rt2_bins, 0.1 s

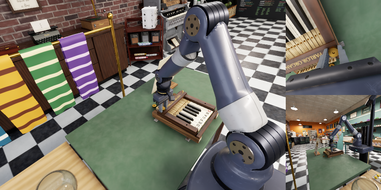R 483 -145 102, -1 0 -100, 12 99 0, 27. Base. Camera 100 379 712, 57 -55 -61, -73 -68 -6

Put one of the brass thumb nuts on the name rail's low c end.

0 128 128 127 128 128 152 170 128 128 128
